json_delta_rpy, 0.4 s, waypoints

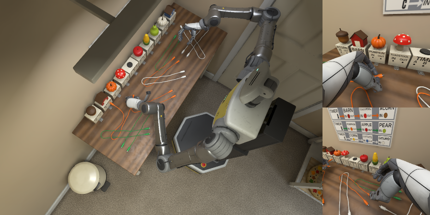R 518 -333 203, 0 54 -84, 100 0 0, 40, tips 14 23 134, 25 79 135, 6 79 135, -11 80 131. L 641 131 53, 26 -47 -84, -88 -48 0, 0, tips 18 -39 122, 19 -60 123, 7 -47 70, -11 -45 62. Base. Camera 302 523 1513, 9 -28 -96, -87 -49 6

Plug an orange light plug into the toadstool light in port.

{"right": {"position": {"x": 0.2, "y": 0.1, "z": -0.2}, "thumb": {"thumb_x": -0.1, "thumb_y": 0.2, "thumb_z": 0.0}, "index": {"index_x": 0.0, "index_y": 0.2, "index_z": 0.0}, "middle": {"middle_x": 0.0, "middle_y": -0.6, "middle_z": -0.3}, "ring": {"ring_x": 0.0, "ring_y": -0.1, "ring_z": 0.0}}, "left": {"position": {"x": 11.0, "y": -23.8, "z": 7.8}, "rotation": {"roll": 0.8, "pitch": 0.2, "yaw": 16.9}, "grip": 0.01, "thumb": {"thumb_x": 2.5, "thumb_y": -23.2, "thumb_z": -10.0}, "index": {"index_x": 4.2, "index_y": 21.1, "index_z": -13.1}, "middle": {"middle_x": -0.1, "middle_y": 0.0, "middle_z": -1.0}, "ring": {"ring_x": 0.0, "ring_y": -1.9, "ring_z": -1.9}}}
